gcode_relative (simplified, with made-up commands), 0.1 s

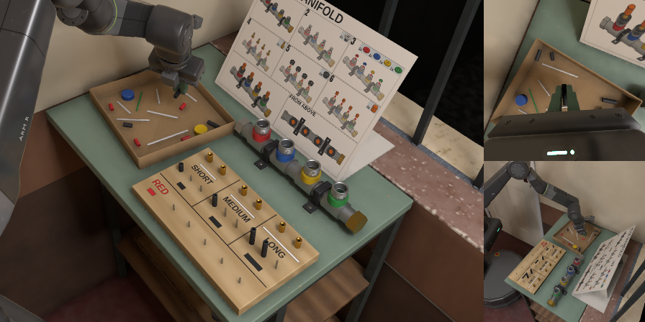R 770 109 60, 35 15 -92, 15 -98 -11, 9. Base. Camera -67 -443 855, 63 29 -72, 47 -88 7

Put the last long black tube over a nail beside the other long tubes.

G91 G1 X-6.8 Y-9.3 Z7.5 A2.0 B2.1 C-2.4 S0.0
